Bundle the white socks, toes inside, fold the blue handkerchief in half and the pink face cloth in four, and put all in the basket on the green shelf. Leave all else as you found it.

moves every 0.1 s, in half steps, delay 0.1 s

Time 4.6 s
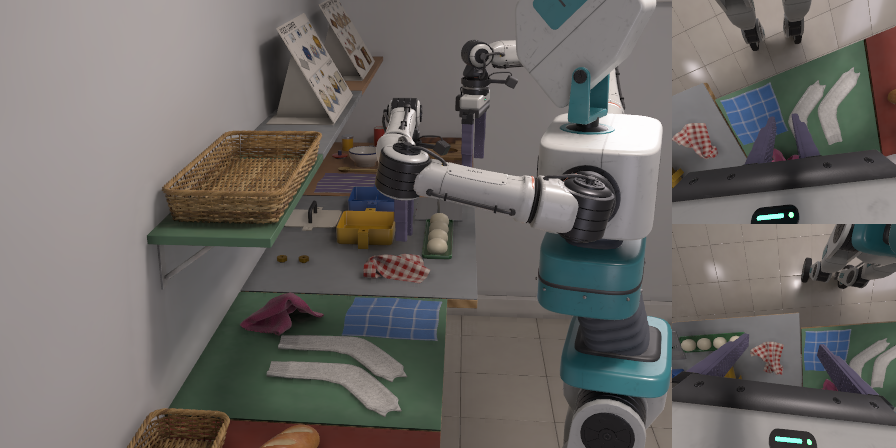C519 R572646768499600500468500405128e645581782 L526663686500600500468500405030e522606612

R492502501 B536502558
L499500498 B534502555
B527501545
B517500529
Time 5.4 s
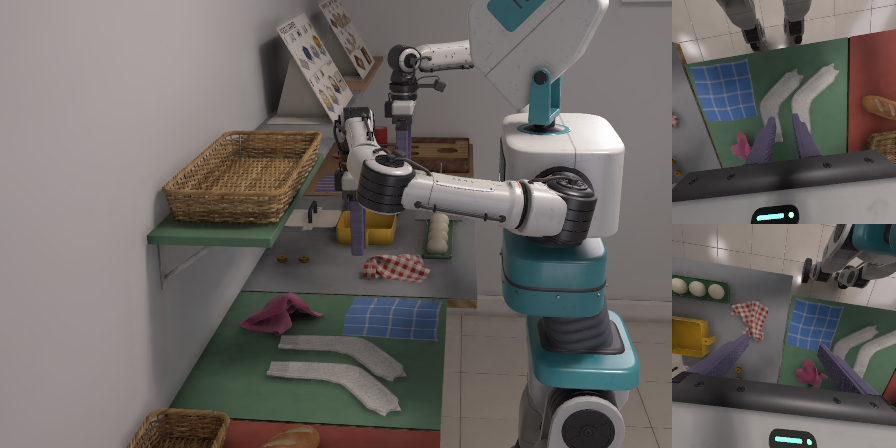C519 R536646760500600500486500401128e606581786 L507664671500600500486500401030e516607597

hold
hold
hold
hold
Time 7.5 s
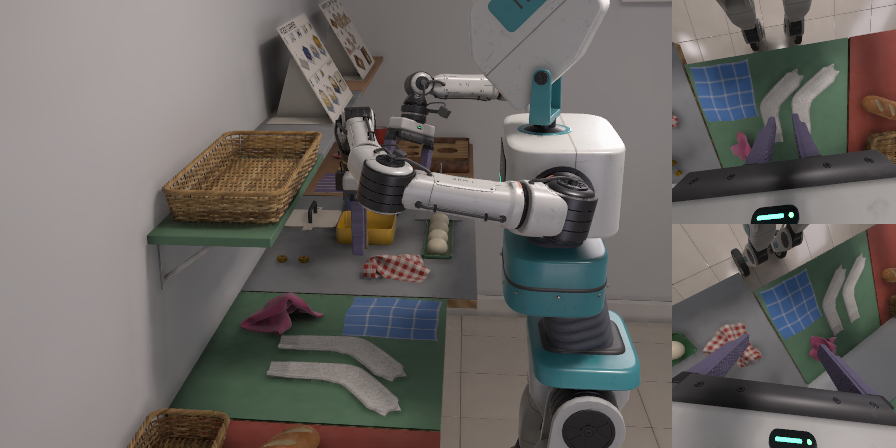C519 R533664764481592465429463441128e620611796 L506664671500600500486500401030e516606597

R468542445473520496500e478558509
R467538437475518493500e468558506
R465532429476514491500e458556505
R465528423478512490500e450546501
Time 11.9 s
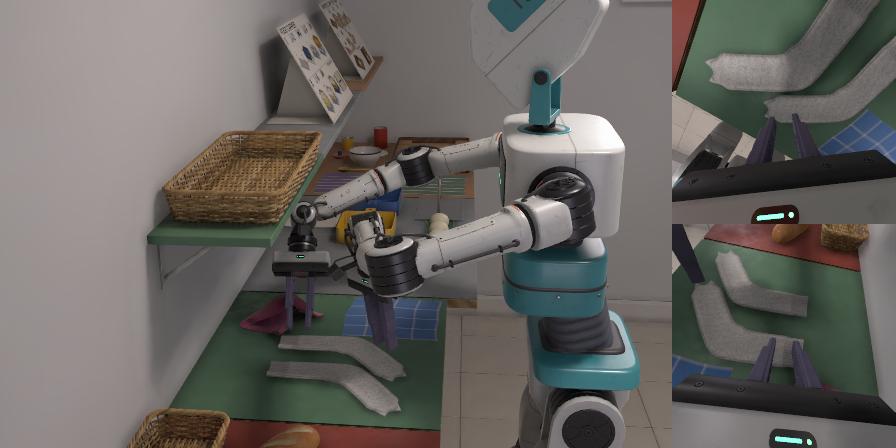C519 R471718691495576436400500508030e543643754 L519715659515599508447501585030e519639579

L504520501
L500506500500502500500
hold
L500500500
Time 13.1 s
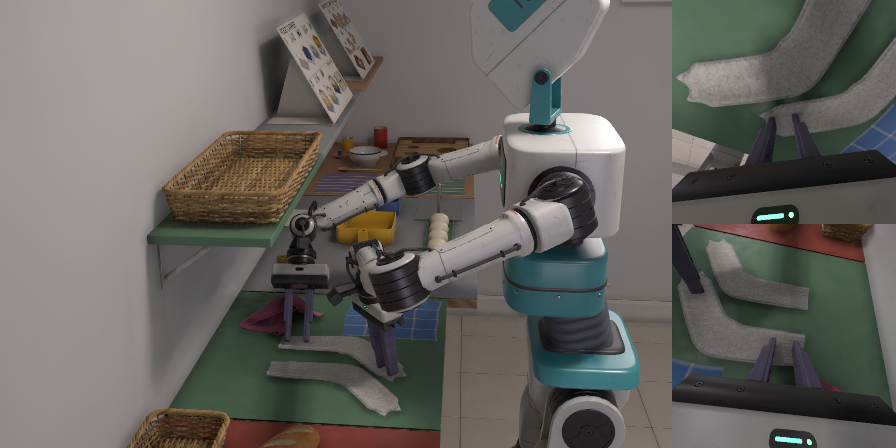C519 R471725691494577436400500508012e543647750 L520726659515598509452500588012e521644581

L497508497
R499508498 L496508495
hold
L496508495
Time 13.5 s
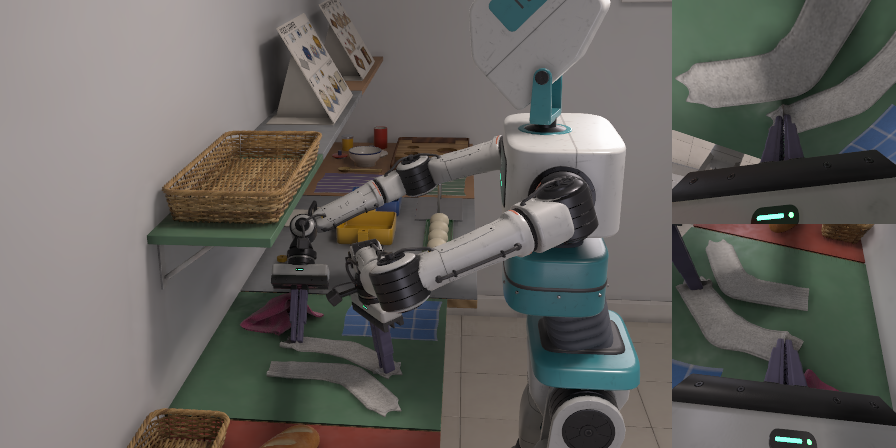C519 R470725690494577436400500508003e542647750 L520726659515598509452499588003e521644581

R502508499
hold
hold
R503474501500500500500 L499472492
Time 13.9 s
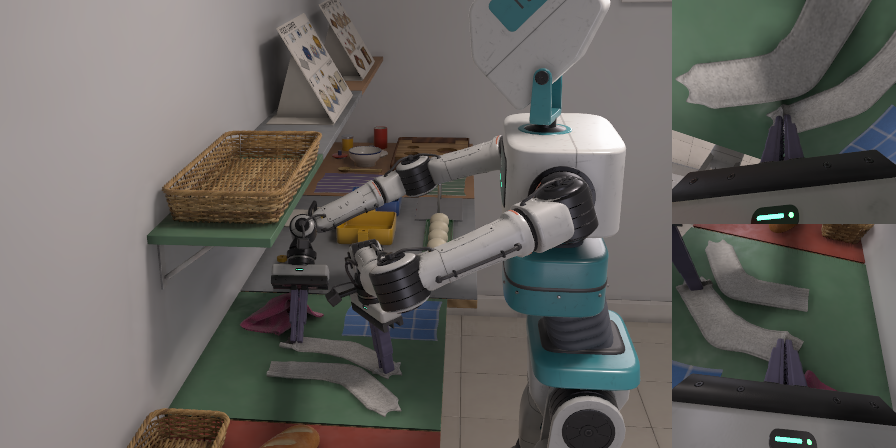C519 R470725690494577436400499509003e542647750 L520726659515598509452499588003e521644580

R503446495501500502500 L501438483e495462483
R501444462501502510500e501460529 L500438454498500501500
R502466426502502518500e501468516 L499464416497502499500
R500484406502504525500 L495486397499504498500
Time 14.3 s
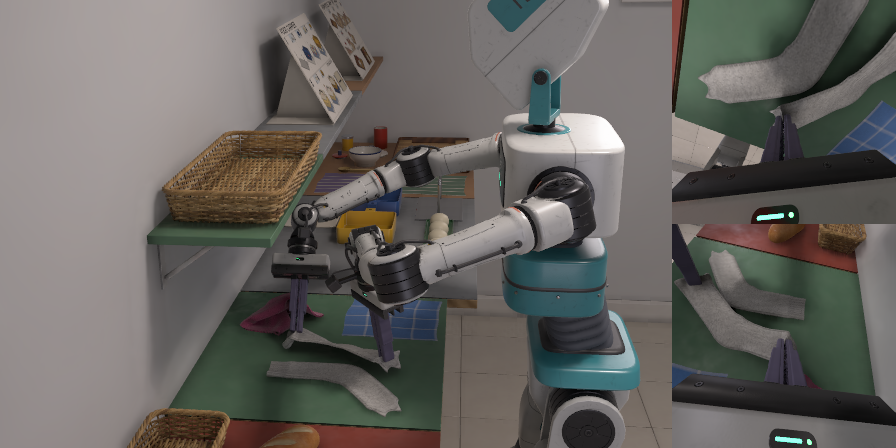C519 R471716685490577437401494509003e543640756 L519716651514599508452500588003e522637570

R496494403502504527500 L492500396
R493510418502502520500 L491518413
R491526440500502513500 L490534436497502499500
R490538463500502506500 L490542461
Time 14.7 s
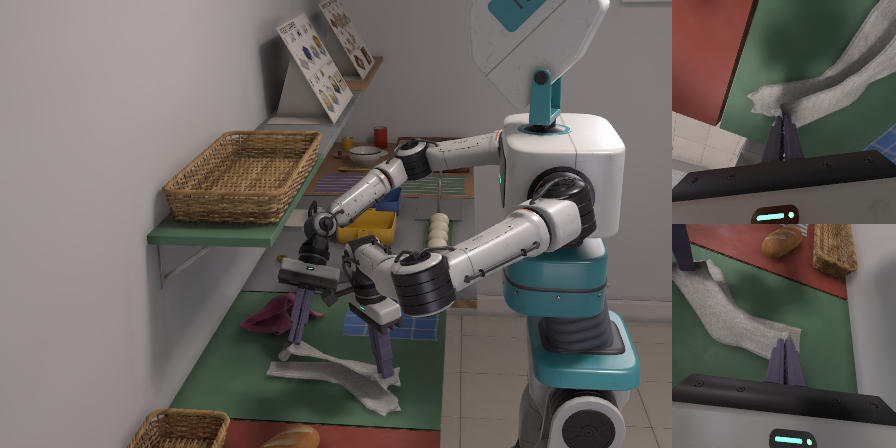C519 R470716666476575439403478511003e540639750 L517718631515599508454500589003e531636556

R492536482501500504525 L491540480500502500525
R496518493501500502500 L495524491
hold
R498496501 L500496500
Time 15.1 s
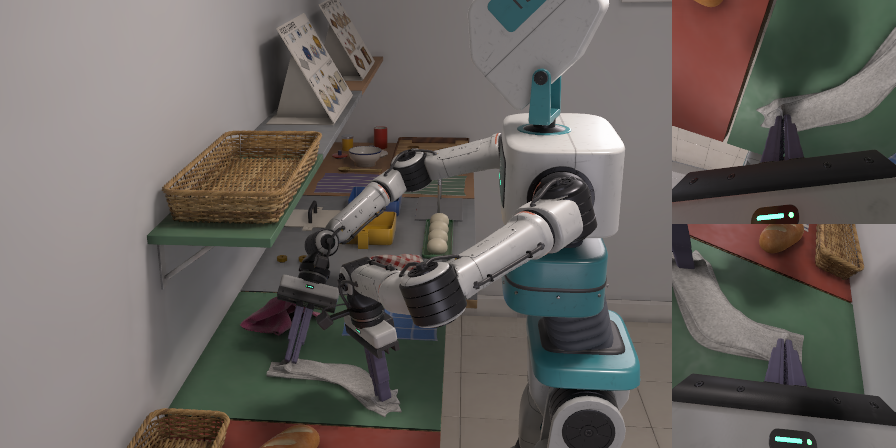C519 R468722662474575439404476512003e540642747 L516724627516598508455500589003e532638555

hold
R500494500 L500494500
R500492500 L500492500
hold
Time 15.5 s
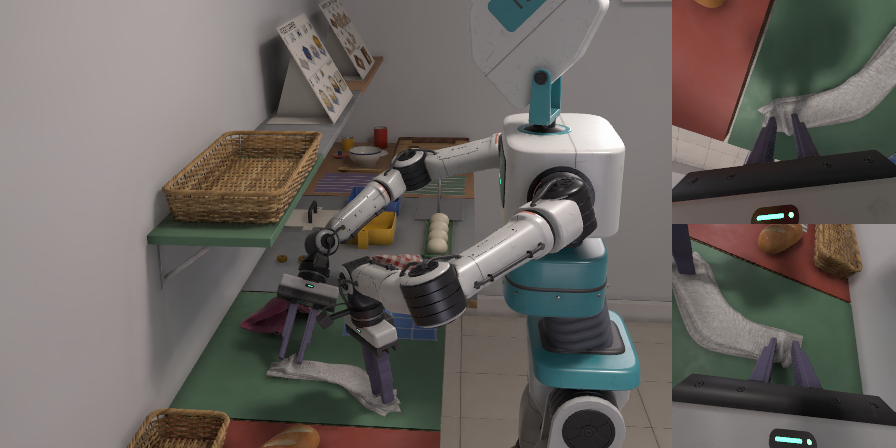C519 R468721662474575439404476512028e539642747 L516723627516598507455500589028e532638554

hold
hold
R503470503 L499480503500498500500
R510442512501500497500 L495462506498496501534
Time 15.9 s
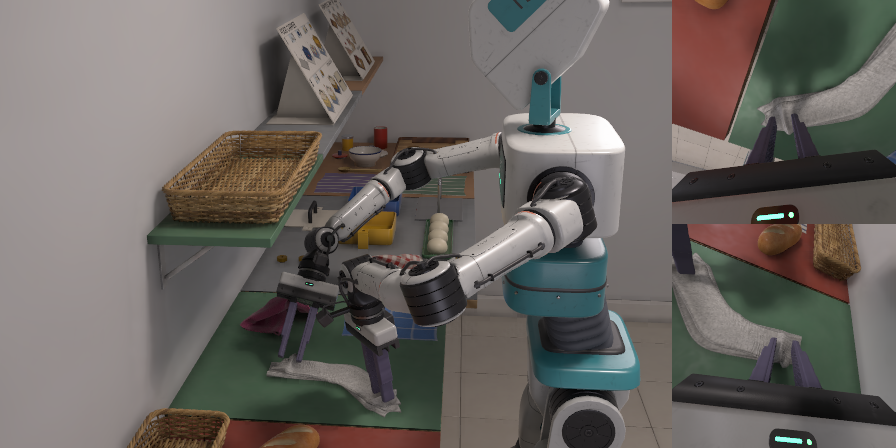C519 R468720662474575439404476512028e539640748 L516722627516598507455501589028e532637554

R531448545507502496500 L490460516497492503500
R555472575512502492500 L484470530495486506500e479486526
R565484593513502489500 L475480546492478509500e468488544
R570492595515502487500e538448568 L468488556491472511500
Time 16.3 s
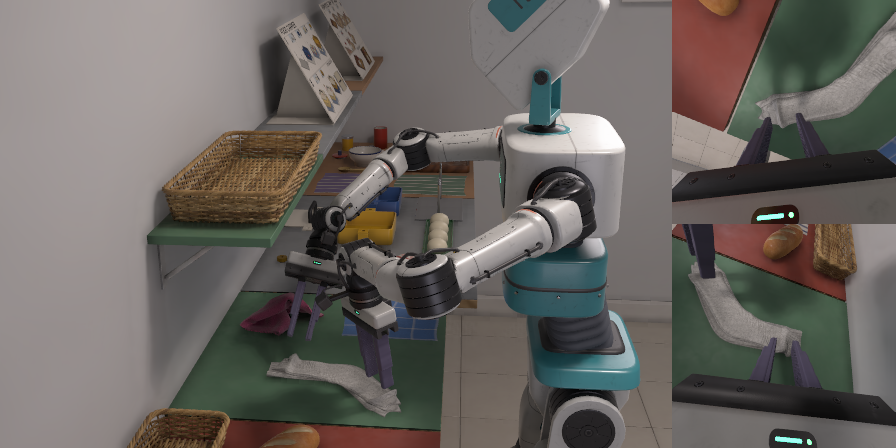C519 R477710673476579444403479512028e544627761 L513715632512599506447501585062e527634559

R571496597515502489500e541452563 L466496559491470511500
R571494597515502489500 L469500556493470511500
R573494597517502488500 L475506546495476510500
R573496597517502488500 L479512534496482508500
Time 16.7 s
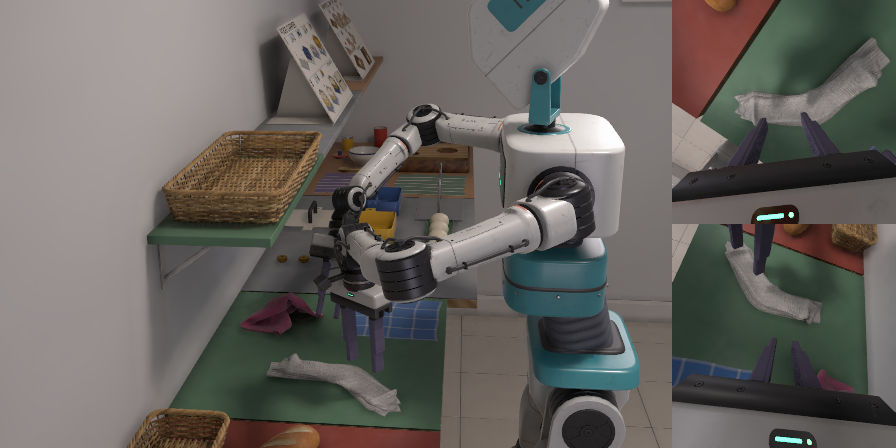C519 R492709694481587454402485512028e555618775 L506714644503600501430501571062e521635572

R571496597517502488500 L488516521497488505500
R571496599517502486500 L495516510
R571496599515504489500e566478544 L497510505501498502500
R571496599515504489500e575492545
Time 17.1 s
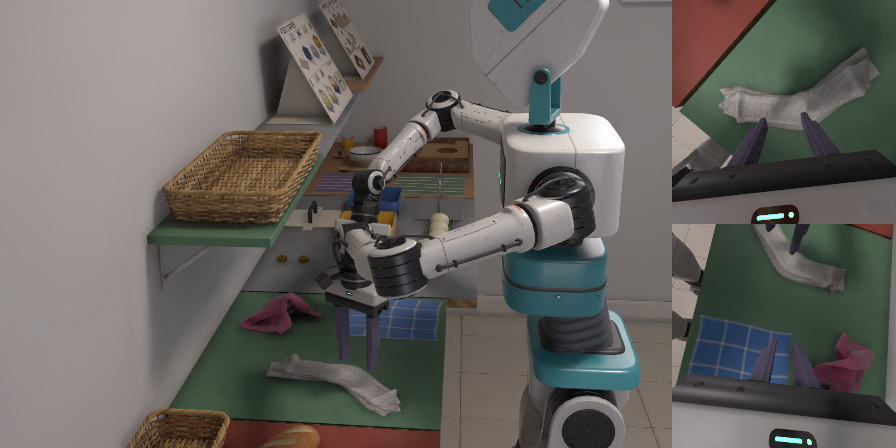C519 R508708715488593465401492513028e569613786 L504717648500600500425501566062e520636576

R571496599517502488500e578508542
R571496599517502488500
R567494592517502488500
R562498583516502491500e570516524
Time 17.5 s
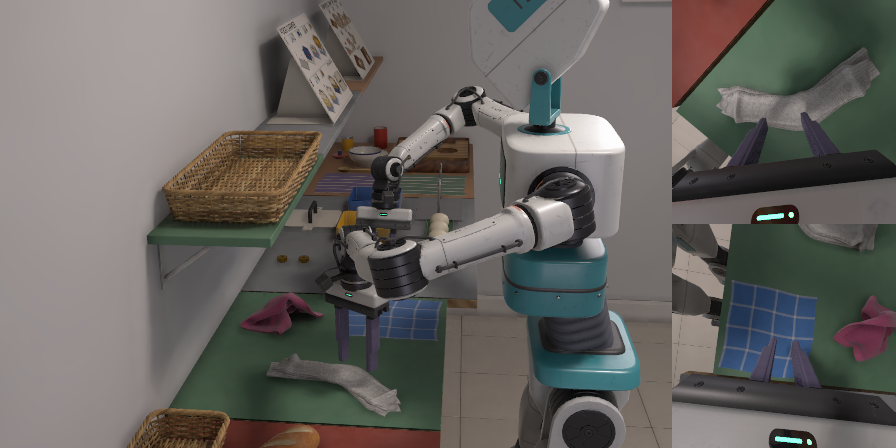C519 R523706736494597476401497515028e587615794 L504717648500600500424500565062e520636576

R541512556510502493500e544520513
R519522527e511510503 L500502500
R504516507503500497500e498502501
hold
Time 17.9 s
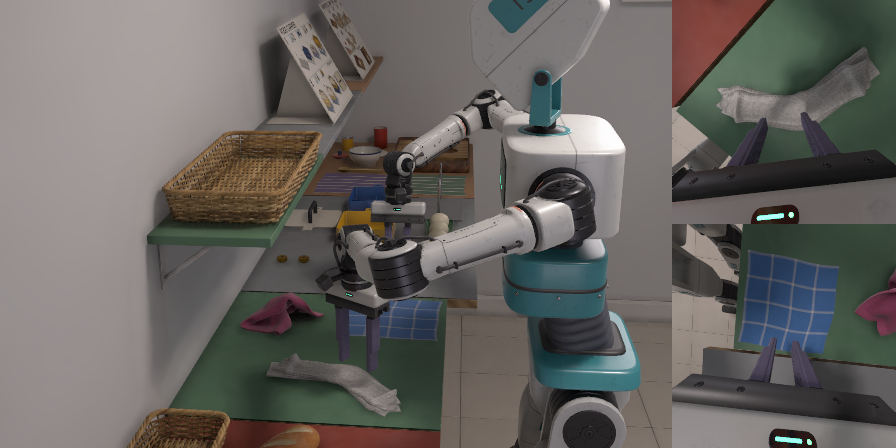C519 R531709746497598482401500516028e592617795 L504717648500600500424500565062e520636576

hold
R500500500
L500504500
L500526500
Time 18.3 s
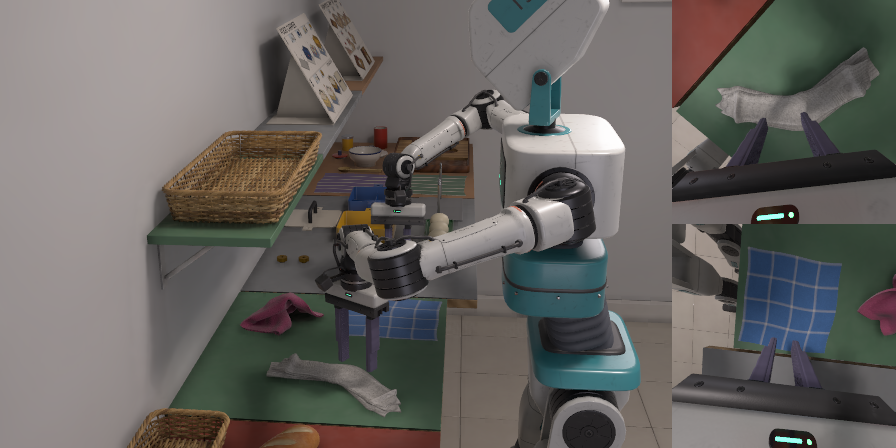C519 R531709746498598483401501516028e592617795 L504718648500600500424500565062e520637576

L502548499
L502550499
L500538500500500500460
L497520499500500500490
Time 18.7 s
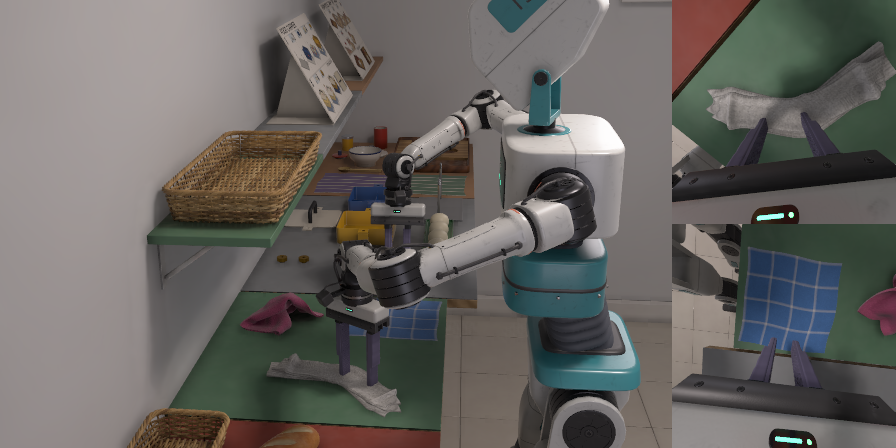C519 R531709746498598483401501516028e592617795 L504726648500600500424500565062e521641578

L499512496500500500490
L499512496500500500490
L501512496499500498490
L500512494499500498490
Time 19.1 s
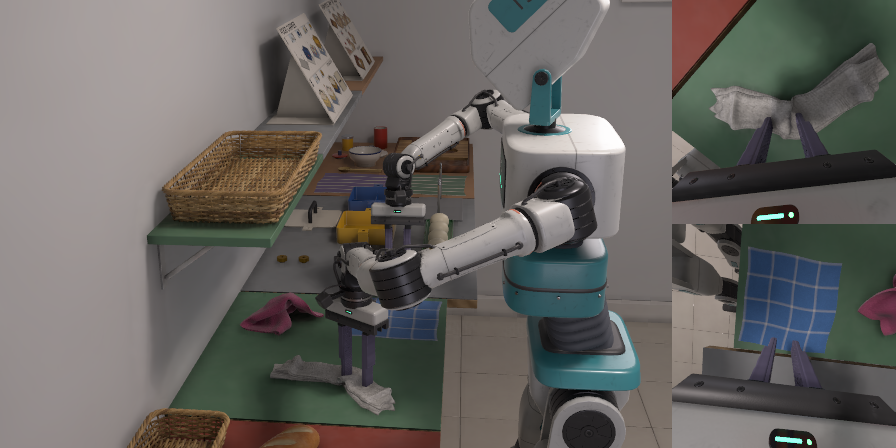C519 R531709746498598483401500516028e592617795 L503726648500600500424499566024e521641577

L500512494499500498490
L500512494499500498490
L499512492498500501490
hold
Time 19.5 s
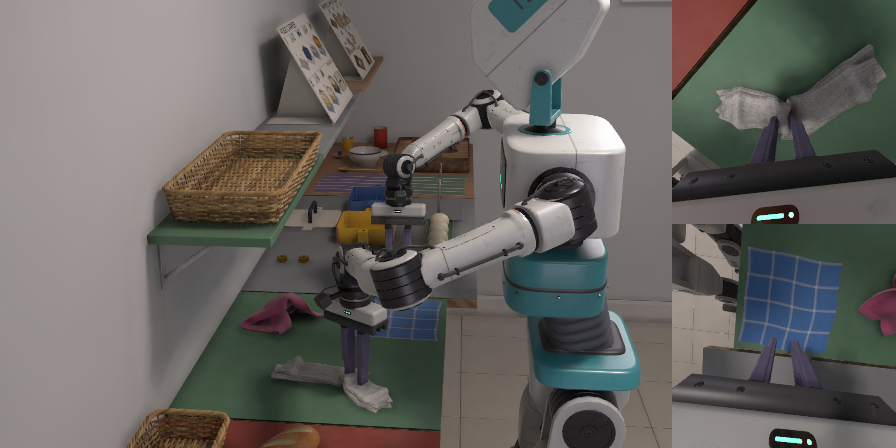C519 R531709746498598483401501516028e592617795 L503726648499600501425499566014e521641577

L500512494499500498493
L500512494499500498493
hold
hold
hold
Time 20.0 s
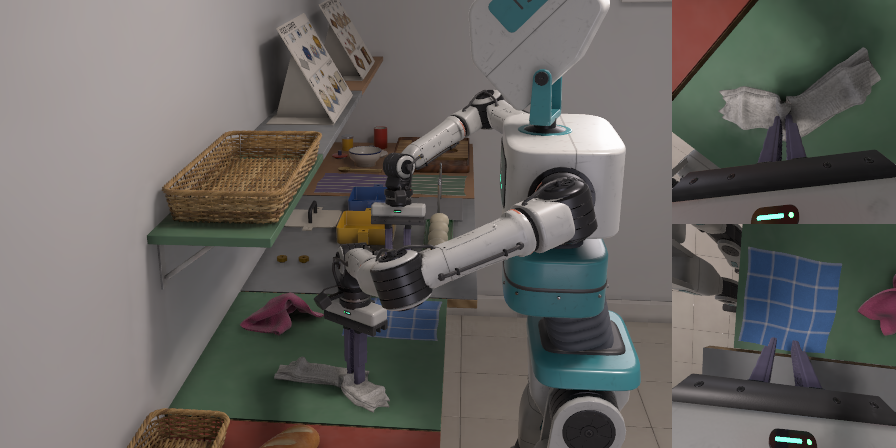C519 R531709746498598483401500516028e592617795 L503726648499600501425499566007e521641577

L494472502e494480506
L487432511497498499500e488458508
L480404523
L479396526
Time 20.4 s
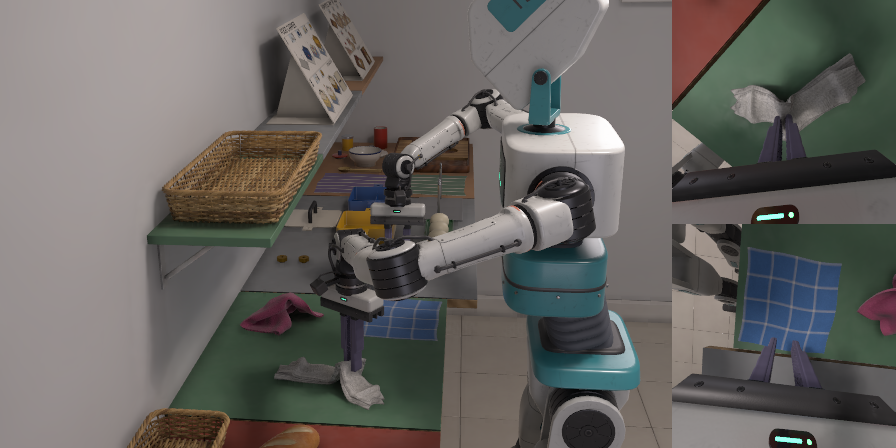C519 R531709746498598483401501516028e592617795 L501714650500600500424500565007e519634578

L477392526
L484398522
L510426499
L539464471
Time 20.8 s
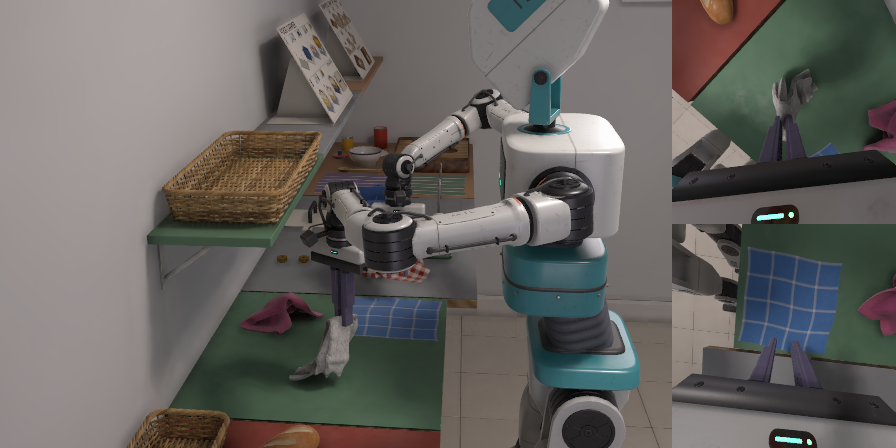C519 R531709746498598483401501516028e592617795 L499693654500600500424500565007e517625581

L556508453e518500444
L561540447e522512443
L558558450
L553562454
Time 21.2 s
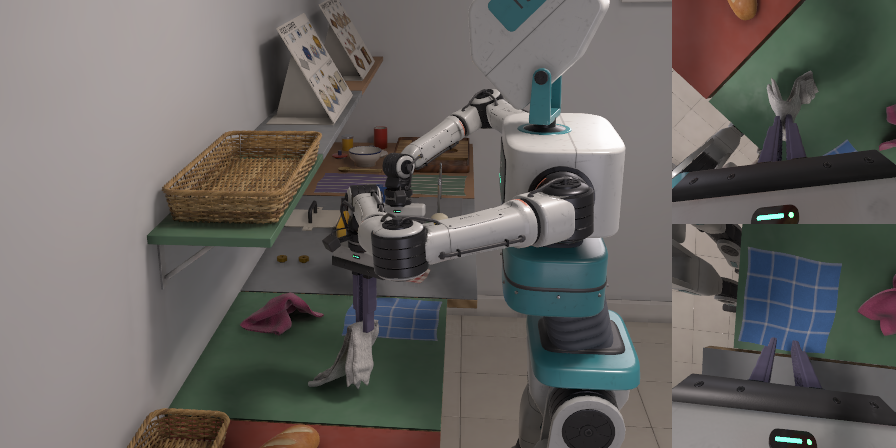C519 R531709746498598483401501516028e592617795 L511699643499600500424500565007e522628569

L551562456
L551560456
L551562456
L549560457
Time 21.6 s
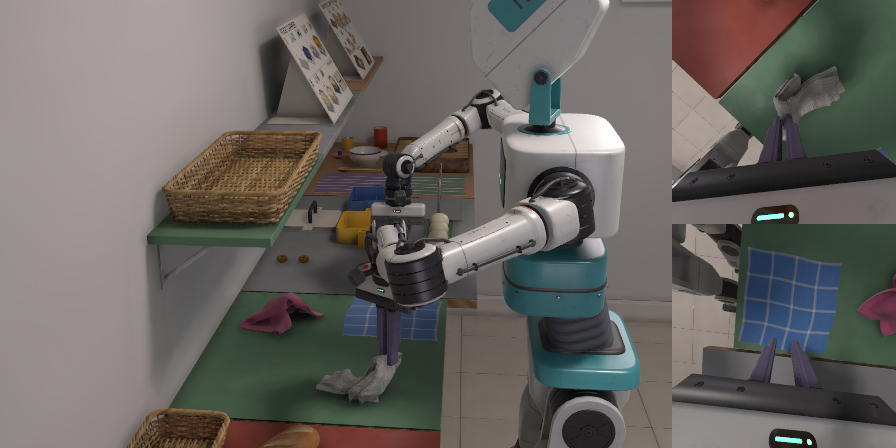C519 R531709746498598483401501516028e592617795 L522713633500600500424500565007e528634559

L545554463
L538546469500500500529
L523526480
hold
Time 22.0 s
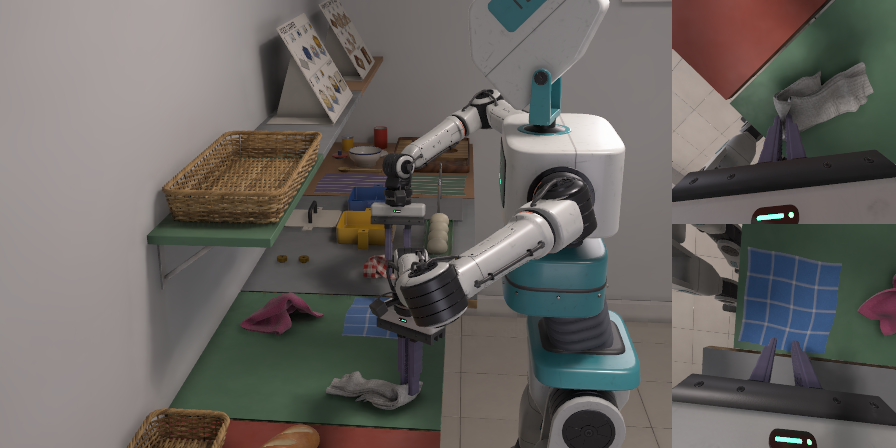C519 R531709746498598483401501516028e592617795 L530723626500600500424500565007e533638553

L500498500
L500496500
L500492500
L500492500
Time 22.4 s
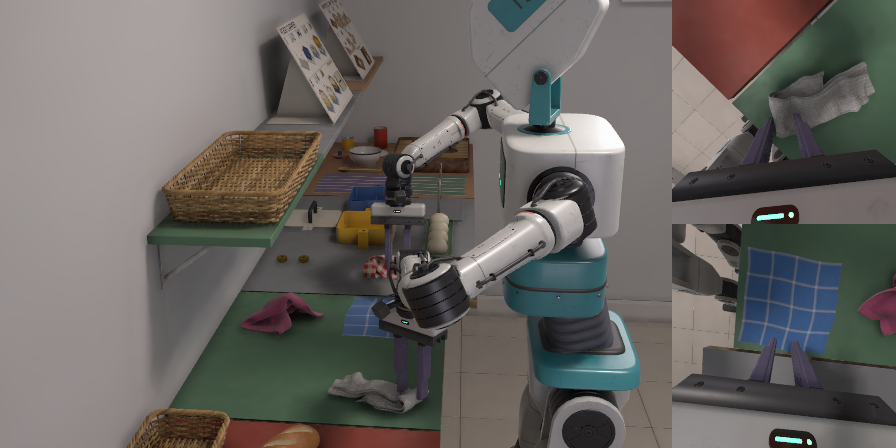C519 R531709746498598483401501516028e592617795 L530722626500600500424500565036e533638553

hold
hold
hold
L487476506
L470458512500496500500
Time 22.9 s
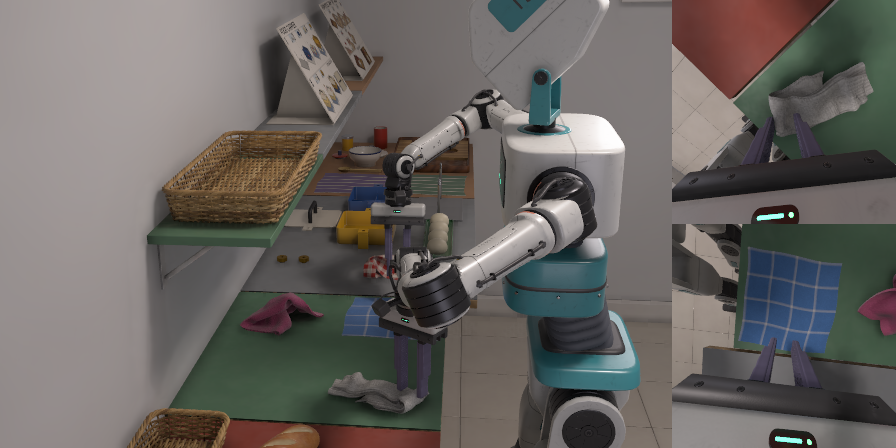C519 R531709746498598483401501516028e592617795 L530721626500600500424500565036e532637553

L445466524500482500500e478480524
L423486535500468500500e470490539
L408498542500460500500e467500548
L408502540500458500500e470506551
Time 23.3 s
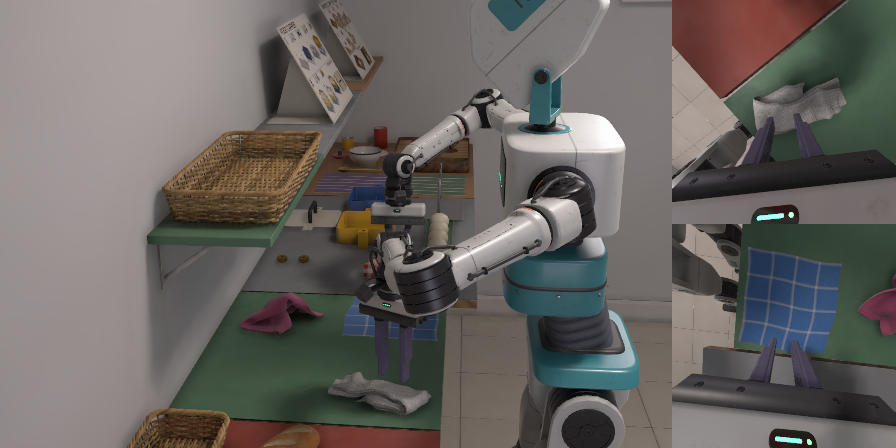C519 R531709746498598483401501516028e592617795 L516715633500600500414500552036e527635561

L417506537500464500500e475508548
L432512530500472500500e480506542
L452518521501482502500
L470518512
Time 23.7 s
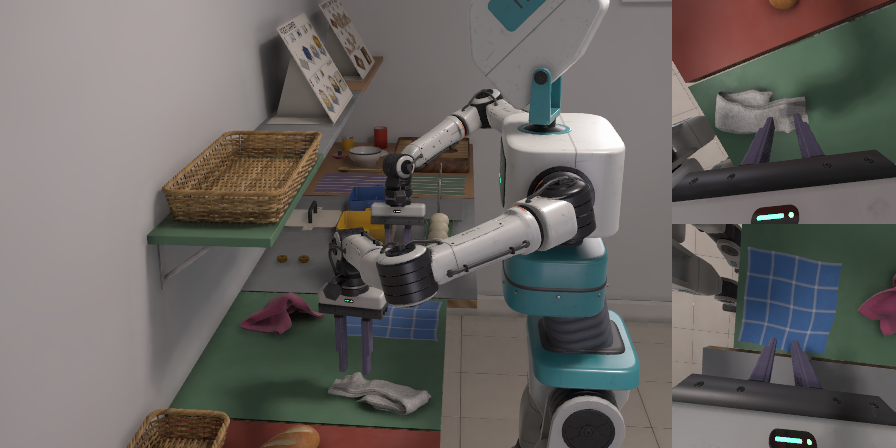C519 R531709746498598483401501516028e592617795 L500716640501600500404501529036e522636571

L489514504
hold
L500500500
hold
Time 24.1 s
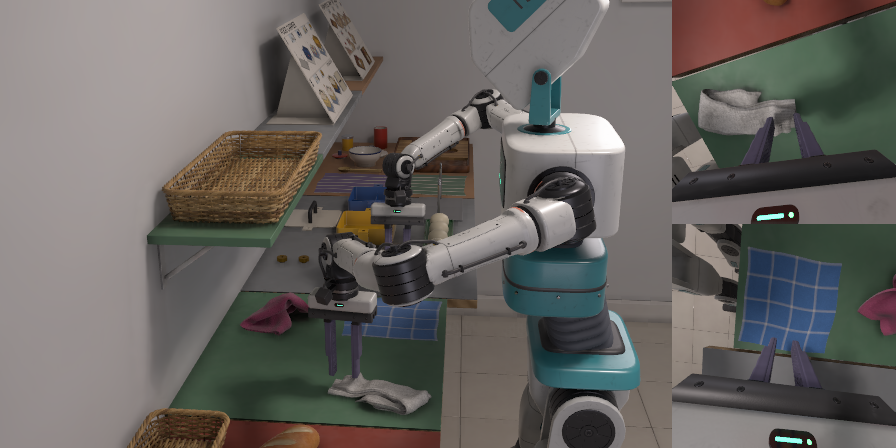C519 R531709746498598483401501516028e592617795 L497719641500600500404500527036e522637572

L500502500
L499522496
L500540494
L501542496
L499532498500498500464
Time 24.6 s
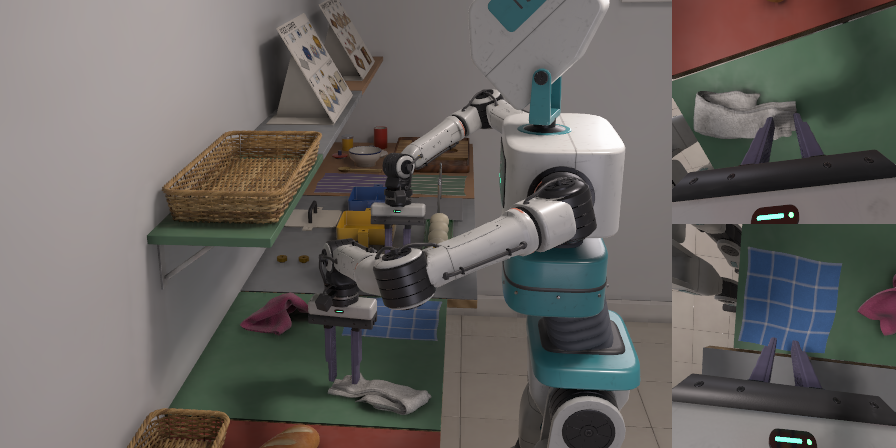C519 R531709746498598483401501516028e592617795 L497724640500600500404500528036e522640572

L500516500
L499508498
L499510496
hold
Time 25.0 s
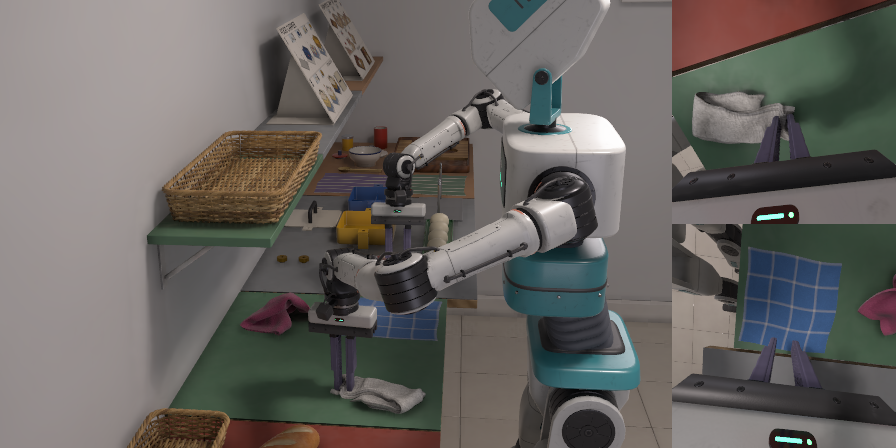C519 R531709746498598483401500516028e592617795 L497726640500600500404500527006e523641572

L500510494500500500500
L499510492
hold
L499510492
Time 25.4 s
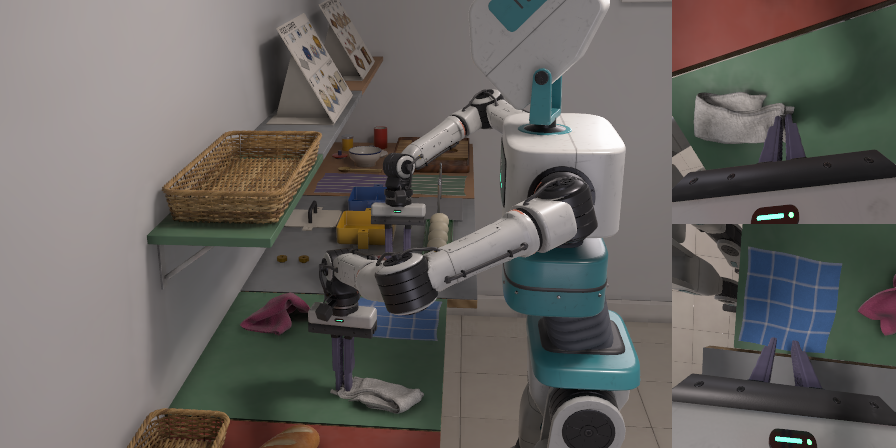C519 R531709746498598483401501516028e592617795 L497726640500600501404500527006e523641572

hold
hold
hold
L507474489498496501500
L511442482497492499500
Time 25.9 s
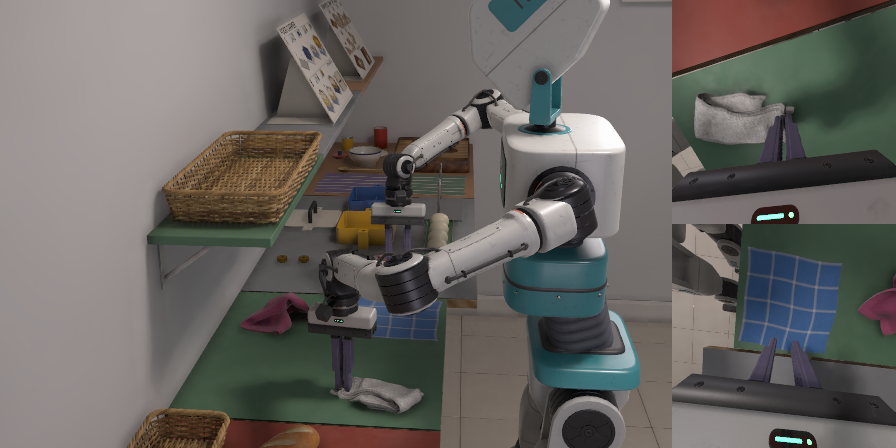C519 R531709746498598483401501516028e592617795 L497726639500600501404500527006e523640570

L507446470498482501500
L504472459497470499500
L497504459499470498500
L491524465500474500500
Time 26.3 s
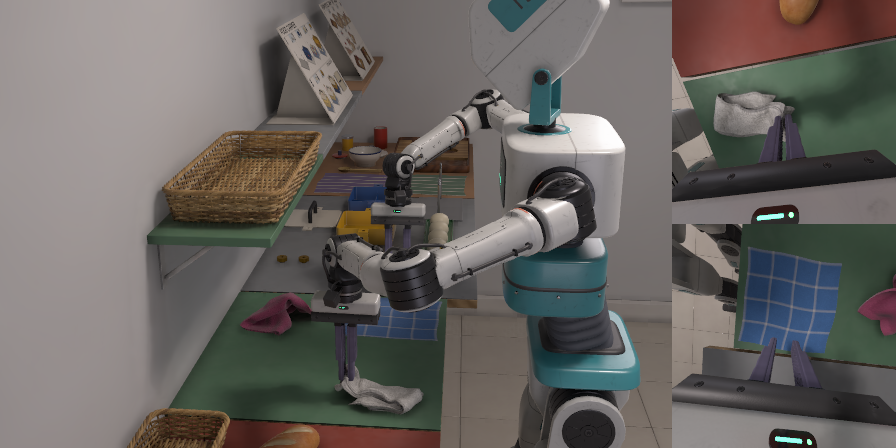C519 R531709746498598483401501516028e592617795 L498717632500600499401500511006e526637563

L489538478500484500500
L489538491500494500526e501512504
L494524500e498506507
Le499500503
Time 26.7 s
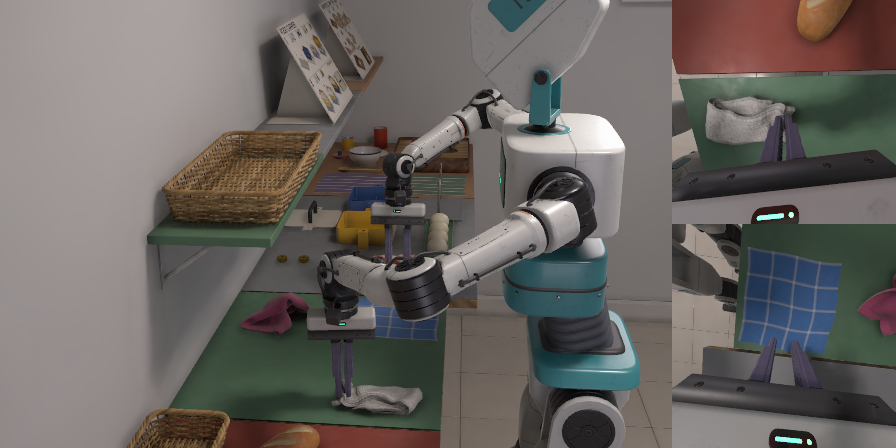C519 R531709746498598483401501516028e592617795 L496724628501600499400501501009e527639563

L500498500
L500494500
L500492500
L502488499
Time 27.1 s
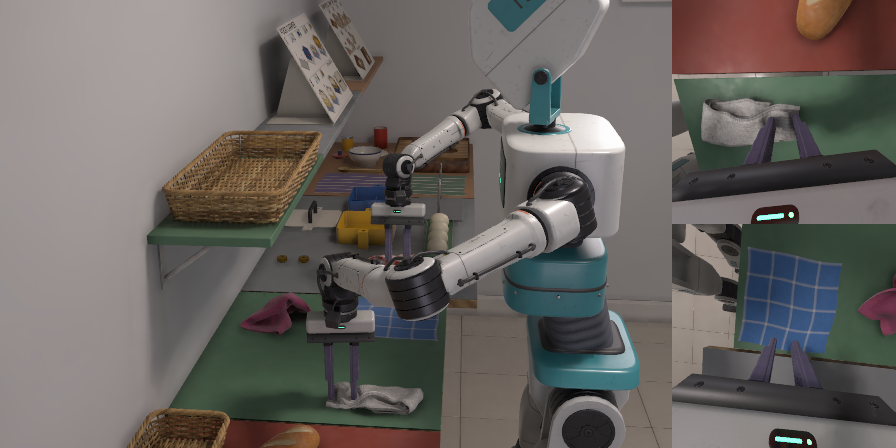C519 R531709746498598483401501516028e592617795 L496724628500600500400500501032e527639563

L513472500
L527456500500504500540
L552462500500510500540
L572478502499514498540
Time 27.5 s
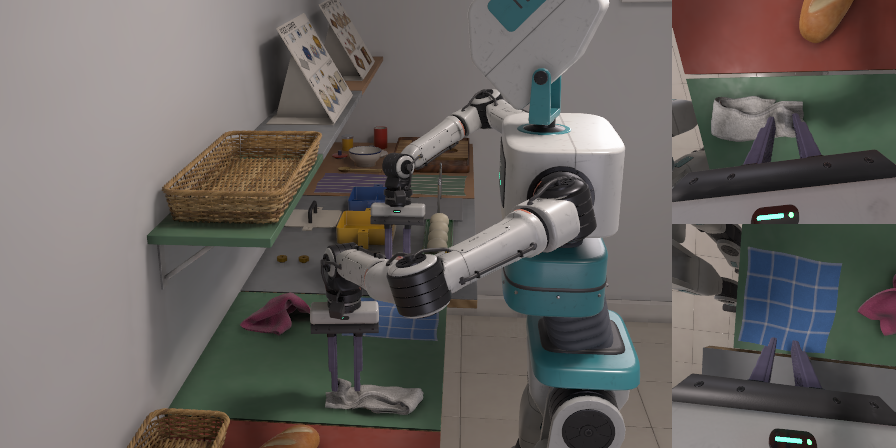C519 R531709746498598483401501516028e592617795 L500717628499600500400500503032e528636559

L568494502499512498540
L549502501499506498531
L525502500
hold
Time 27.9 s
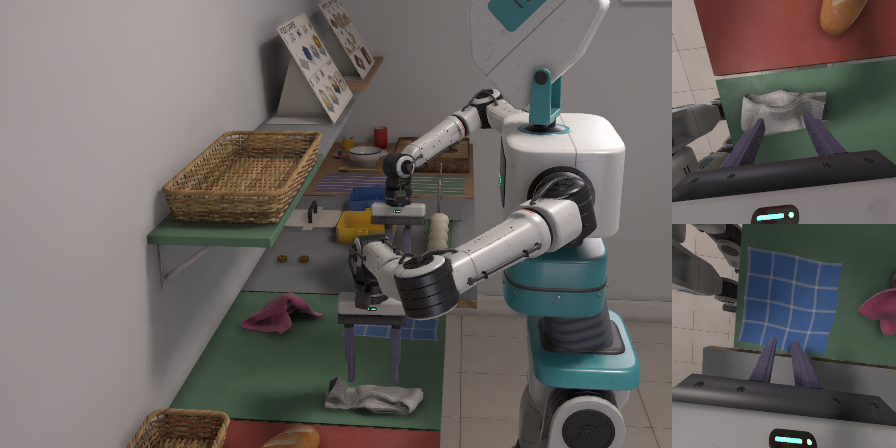C519 R531709746498598483401501516028e592617795 L513716629500600499401500510073e530636557

hold
hold
hold
hold
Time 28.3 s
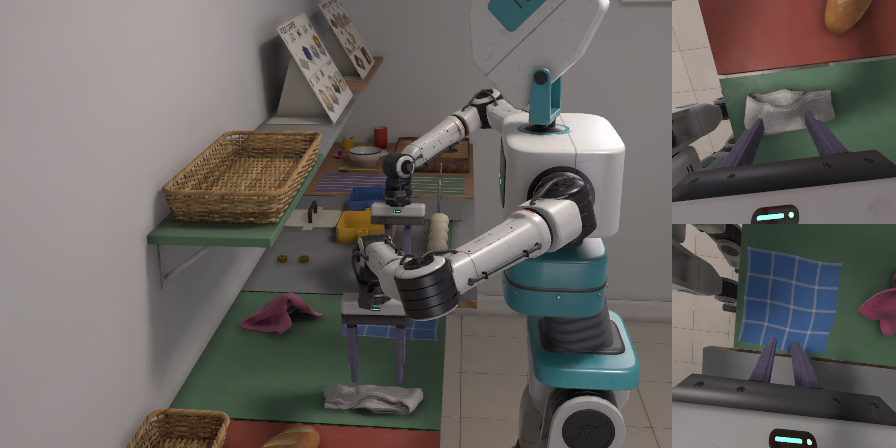C519 R531709746498598483401501516028e592617795 L513716629501600499401501510076e530636557

L493528498501498502500e499506504
L486554496501496502500e501516504
L489554497e502522506
L496540499500500500460e501516504
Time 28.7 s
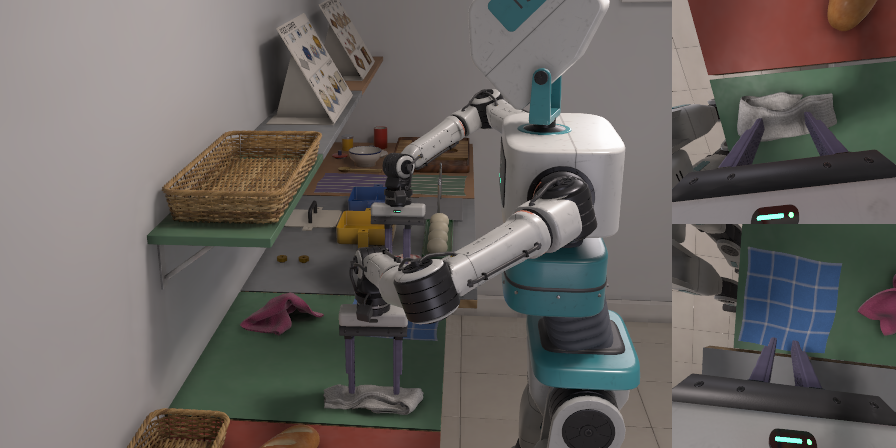C519 R531709746498598483401501516028e592617795 L511724628500600500400500508076e530639558

L497522499501500502460
L499508498501500502490
L499510496500498500490
L498510494501498502490
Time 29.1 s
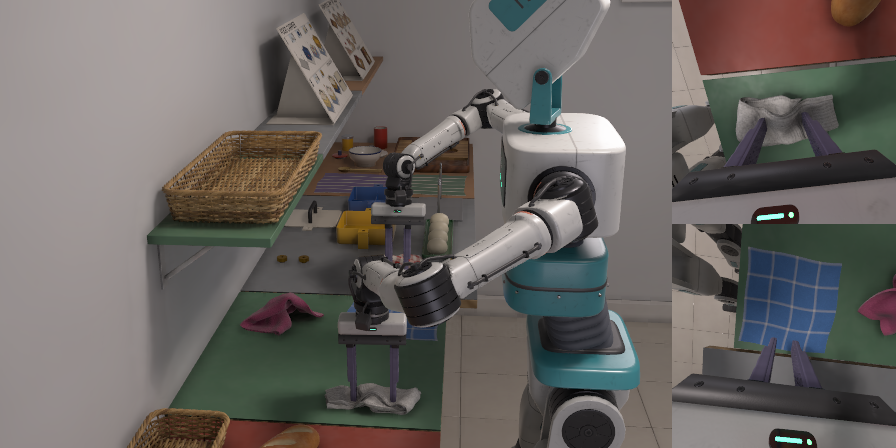C519 R531709746498598483401500516028e592617795 L511726628500600500400500508065e530640558

L503510495501500502490
L502510493501500502490
L498510492499500503490
L499510492499500503490
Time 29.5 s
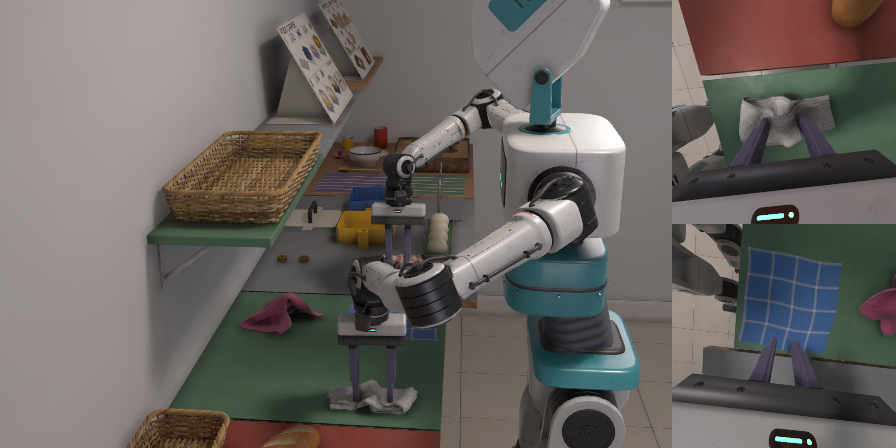C519 R531709746498598483401501516028e592617795 L511726628500600500400500508055e530640557

L499510492499500503490
hold
L498510494499500503490
L498510494498500501490
